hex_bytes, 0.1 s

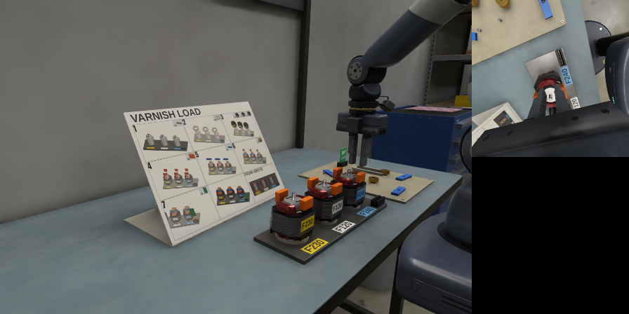R 314 209 790, 0 100 0, 65 0 -76, 19. Base. Camera 331, 0 25 97, 100 0 0

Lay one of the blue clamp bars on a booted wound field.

8BD7168467F780989E7AA800800800
